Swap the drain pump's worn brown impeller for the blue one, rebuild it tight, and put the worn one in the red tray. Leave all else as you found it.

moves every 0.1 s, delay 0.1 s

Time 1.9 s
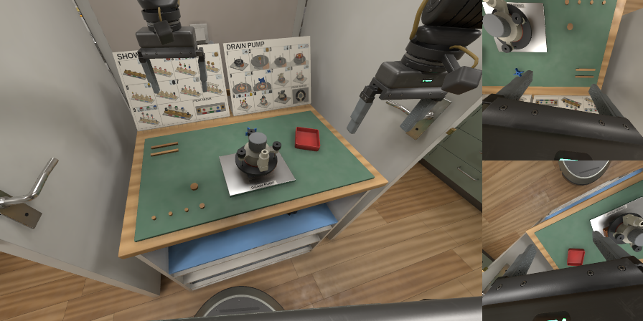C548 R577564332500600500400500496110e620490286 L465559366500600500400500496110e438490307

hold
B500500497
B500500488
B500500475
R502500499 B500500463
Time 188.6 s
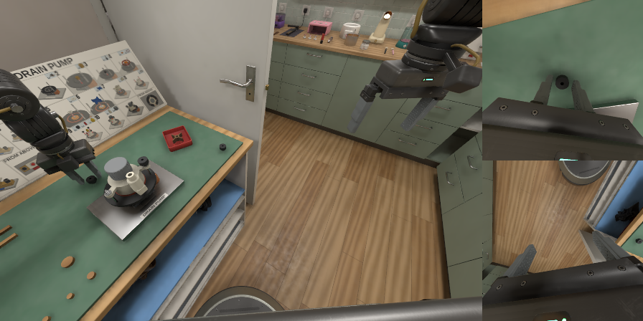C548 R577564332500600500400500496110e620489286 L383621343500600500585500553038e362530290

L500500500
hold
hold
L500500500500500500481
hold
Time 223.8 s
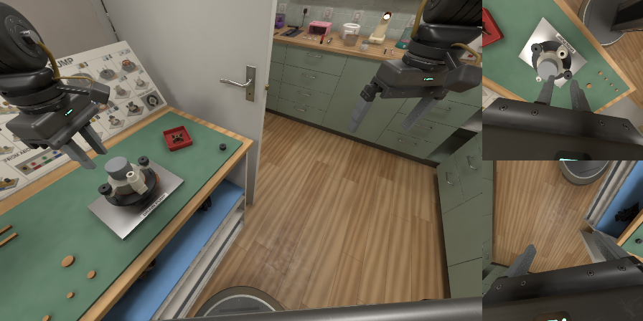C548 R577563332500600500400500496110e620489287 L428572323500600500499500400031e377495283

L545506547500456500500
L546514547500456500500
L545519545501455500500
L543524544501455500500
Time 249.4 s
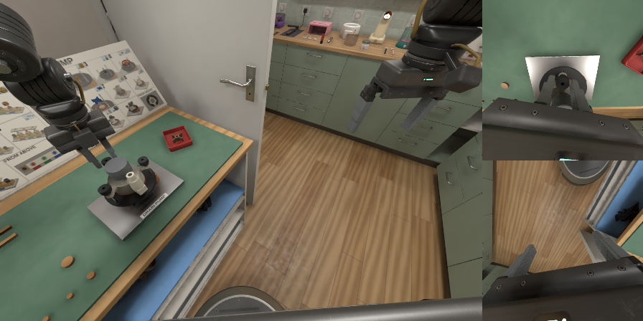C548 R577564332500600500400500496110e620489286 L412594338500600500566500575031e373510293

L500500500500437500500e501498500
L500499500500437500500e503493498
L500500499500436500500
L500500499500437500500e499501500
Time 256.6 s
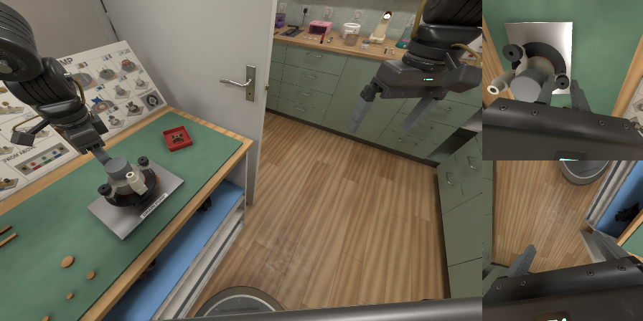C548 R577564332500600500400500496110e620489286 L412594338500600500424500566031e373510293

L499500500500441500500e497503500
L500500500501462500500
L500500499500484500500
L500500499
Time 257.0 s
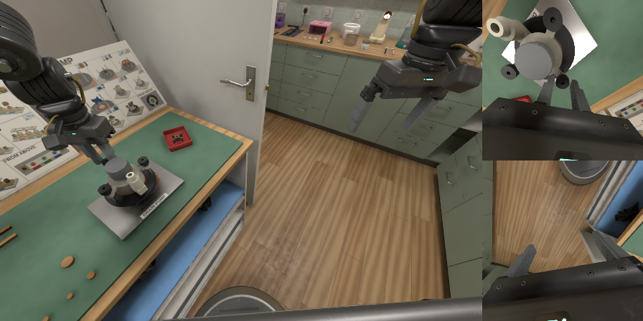C548 R577564332500600500400500496110e620490286 L413594338500600500400500495031e373511293

hold
hold
hold
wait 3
L500500500501502500484
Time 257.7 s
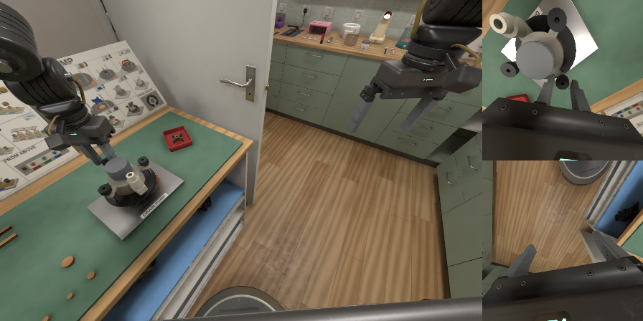C548 R577564332500600500400500496110e620490286 L412594338500600500400500493031e373512293

L500500499501507500500
L500500499500524500500
L500500500500541500500e502496499
L500500500500551500500
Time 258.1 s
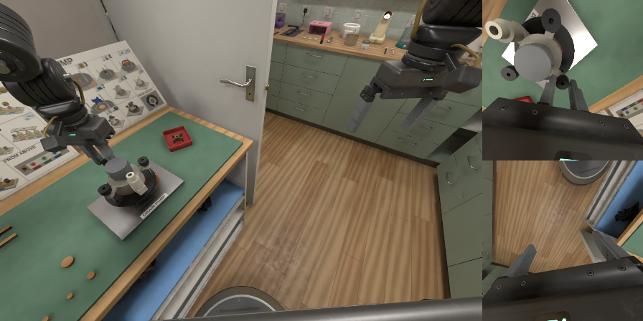C548 R577564332500600500400500496110e620490286 L413594338500600501400500507025e373512293

L500500500500553500500
L500500500499554500500e502496499
L500500500499554500500
L500500499500554500500
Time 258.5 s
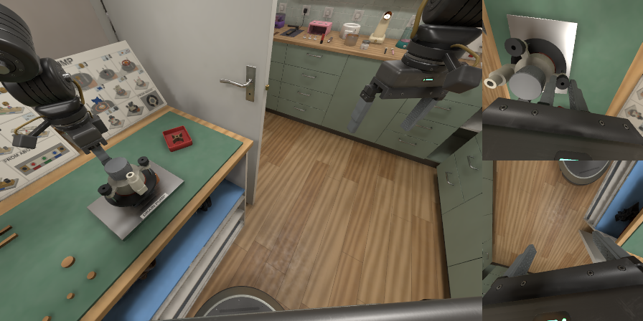C548 R577564332500600500400500496110e620490286 L412594338500600500431500572025e373510292

L500500499500553500500e503495499
L500500499500553500500
L500500499500552501500
L500500499500546501500
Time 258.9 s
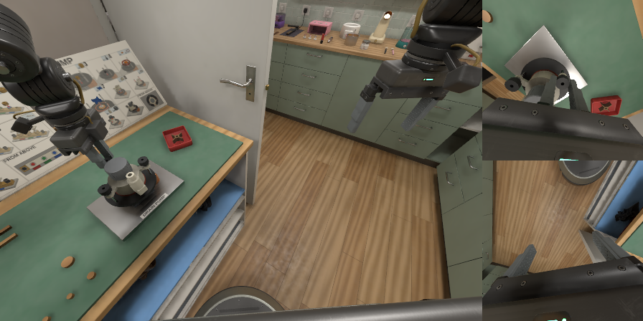C548 R577564332500600500400500496110e620489286 L412594338500600500500500600025e374508292

L500500499500539500500e503495499
L500500499500536500500
L500500499500535500500
L500500499500535500500
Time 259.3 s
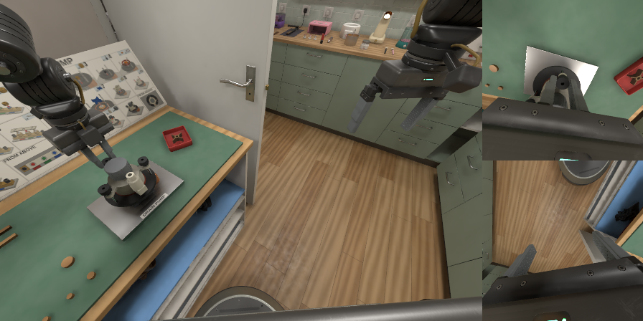C548 R577564332500600500400500496110e620490286 L412594338500600500556500583025e375507292

L500500499500535500500
L500500499500535500500e502496499
L500500499500535500500
L500500498500535500500e498504501
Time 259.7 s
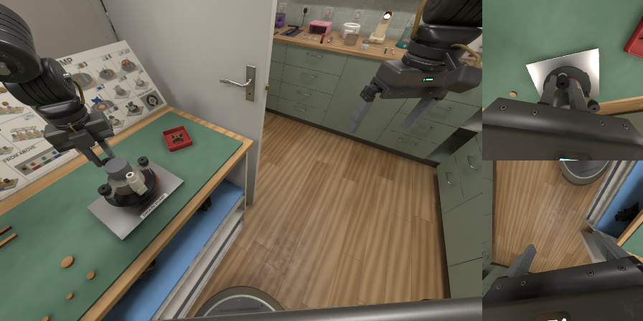C548 R577564332500600500400500496110e620490286 L412594338500600500589500546025e375506291

L500500498500535500500
L500500498500535500500
L500500498500536500500
L500500498499536500500
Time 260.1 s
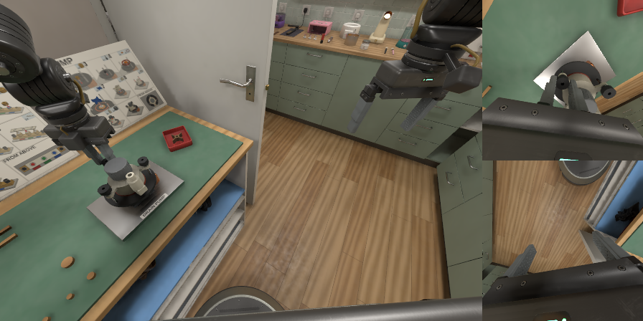C548 R577564332500600500400500496110e620490286 L413595338500600501600500498025e375507291

L500500500499534500500
L500500501500525500500
L500500501500517500500
L500500500500513500500
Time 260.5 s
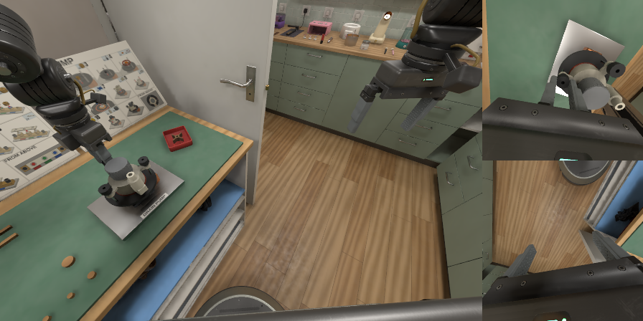C548 R577564332500600500400500496110e620490286 L412595338500600500589500455023e375506292

L500500500500513500500
L501500500501513500500
L501500500501512500500
L501500500500512500500
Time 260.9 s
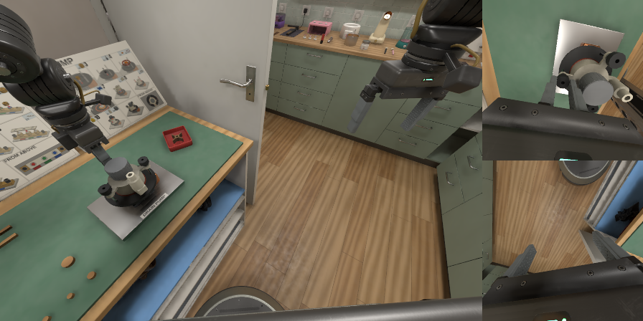C548 R577564332500600500400500496110e620490286 L412595337500600500580500439023e375506291

L501500500500512500500
L501500500500513500500
L501500500500513500500e498504501
L501500500500513500500
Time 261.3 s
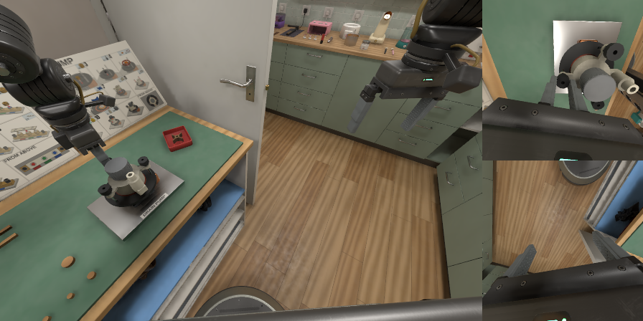C548 R577564332500600500400500496110e620490286 L412595338500600500569500427023e375506291

L501500500500512500500
L501500500500512500500
L501500500500513500500
L501500500500513500500
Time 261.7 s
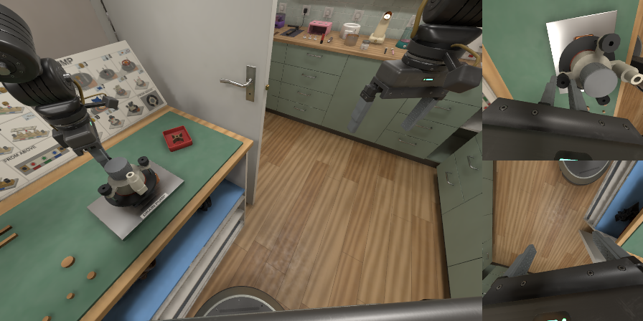C548 R577564332500600500400500496110e620489286 L412595338500600500556500417023e375507292

L501500500500513500500
L501500500500513500500
L501500500500513500500
L500500500500500500500
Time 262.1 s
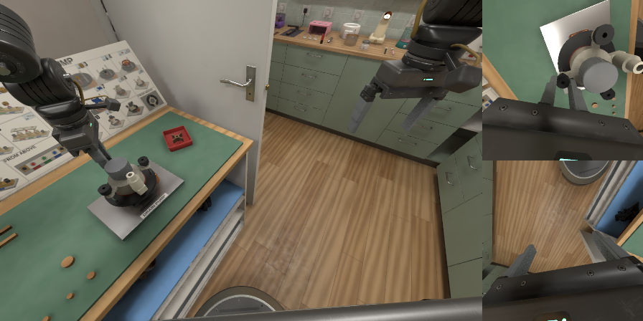C548 R577564332500600500400500496110e620489286 L412595338500600500541500409023e375507292

hold
hold
hold
hold
L500500500500499500510
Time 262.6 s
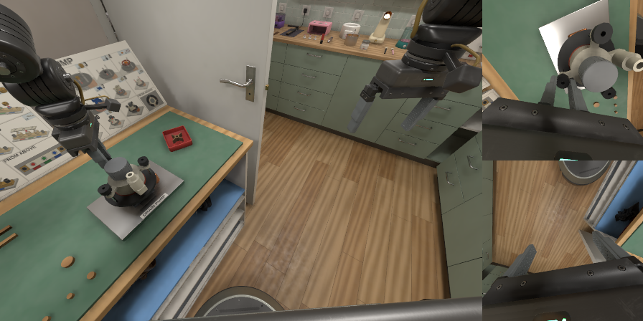C548 R577564332500600500400500496110e620489286 L412595338500600500540500409023e375507292

L500500500500499500508
hold
hold
hold
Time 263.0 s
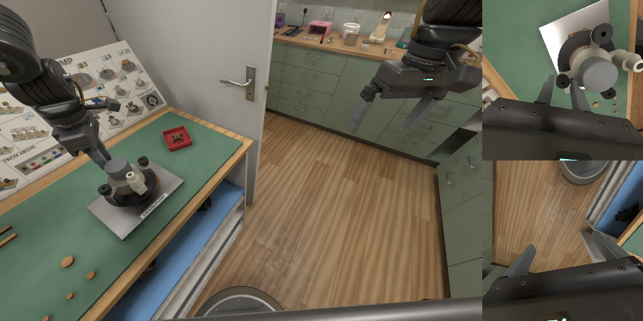C548 R577564332500600500400500496110e620490286 L412595338500600500541500409031e375507292

L500492500500498500500
L500479500500495500500
L502466500500482500500
L504457499500464500505
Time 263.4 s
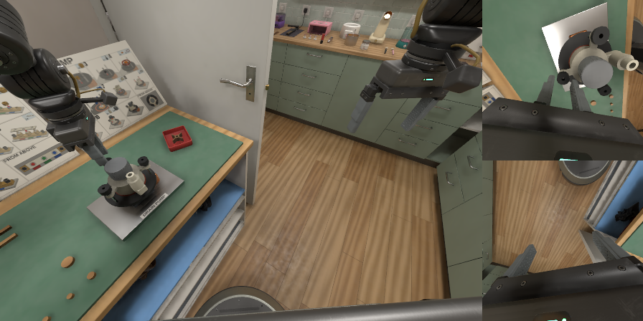C548 R577564332500600500400500496110e620490286 L412589338500600500546500411031e375505290

L509453500500451500500e516471488
L514454500500447500500e522468489
L524464501500447500500e526472495
L535478502500447500500e527480504
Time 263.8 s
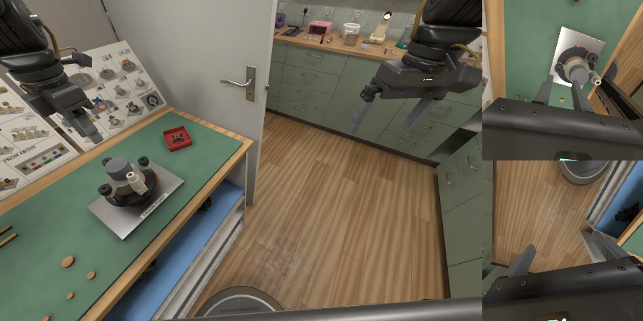C548 R577564332500600500400500496110e620489286 L416571338500600500592500460036e381495286

L540499503500448500500e523493514
L538518503500448500500e515507523
L531532502500448499500e507517526
L521539502500449499500e501522526
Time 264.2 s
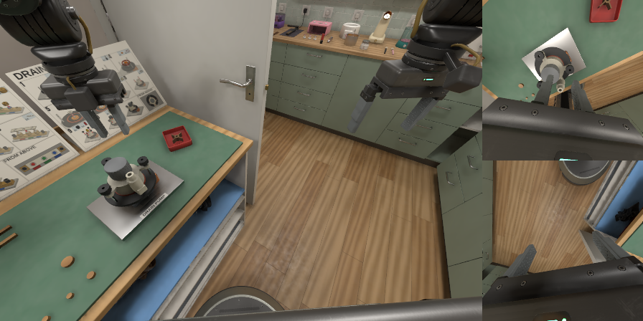C548 R577564332500600500400500496110e620490286 L432572339499600500595501532036e390491291

L511537500500462499500e498522520
L504529499500481499500
L501516500
L500507500
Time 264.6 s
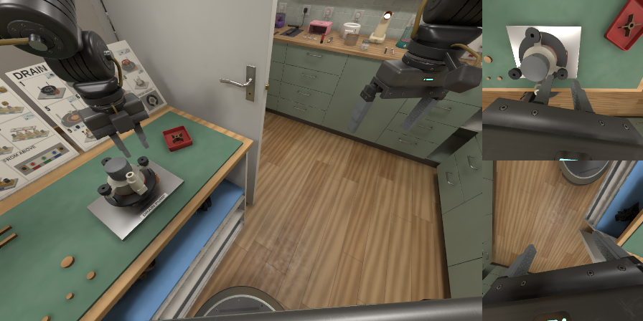C548 R577564332500600500400500496110e620489286 L436586339500600500572500569036e390499299

hold
hold
L500500500
L500506499500503501500
L500512499500505501500
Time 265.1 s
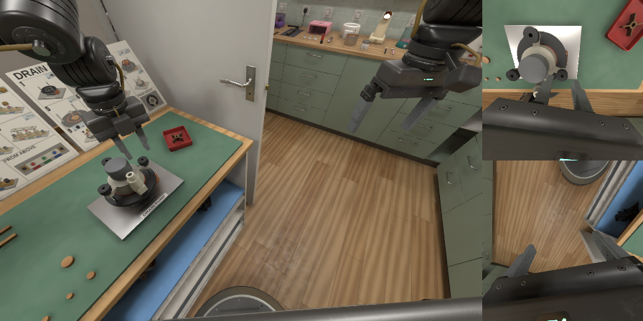C548 R577563332500600500400500496110e620489286 L436587339500600500572500569036e390501300

L499515499500504500500
L499515500
L500512500
L500508500
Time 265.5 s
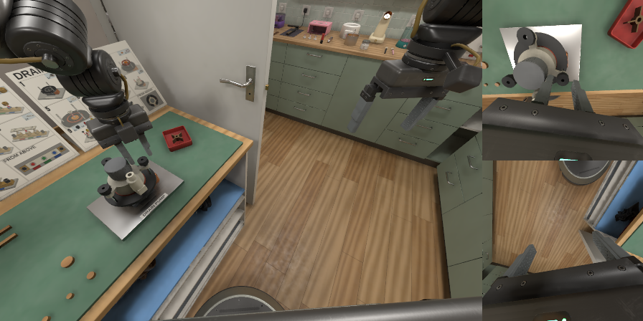C548 R577564332500600500400500496110e620489286 L436592338500600500575500566036e389503302

L500504500
L500502500500501500479
L500501499500502500500
L500500500500506500500
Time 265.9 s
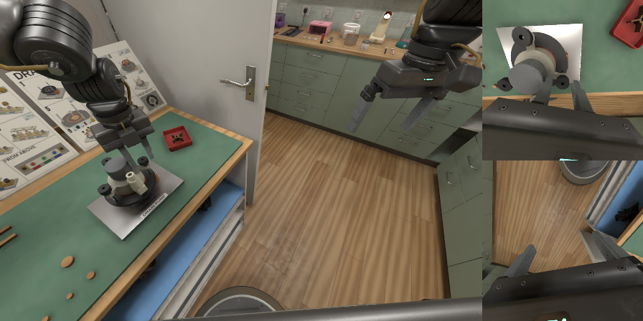C548 R577564332500600500400500496110e620489286 L436594339500600500576500565036e389505303

L500499500500517500500
L500499500500528500500e503495499
L500499500500534500500
L500499500500535500500
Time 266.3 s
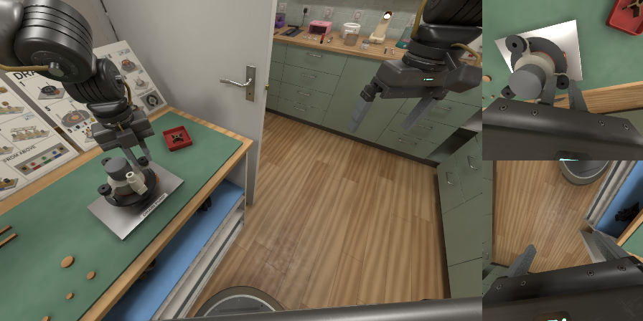C548 R577564332500600500400500496110e620489286 L436595338500600500588500547023e389504303

L500499500500535501500
L500499500500535501500
L500499500500535500500e504495498
L500499500500535500500
